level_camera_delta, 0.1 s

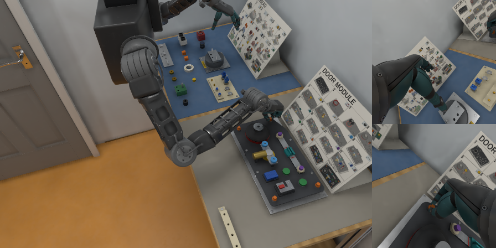R 296 1035 868, 3 100 1, 90 -3 43, 0, tips 16 36 123, 16 58 125, 7 45 63, -10 43 56. L 126 843 1297, 0 100 -1, -100 0 10, 96, tips 15 12 123, 21 -106 124, 4 -106 125, -13 -107 122. Base. Camera 1097, -6 77 64, 100 8 0

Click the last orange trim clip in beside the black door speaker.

R500497500500500500499t500510497i501490497m500500500r500499501 L500500500 B500500500
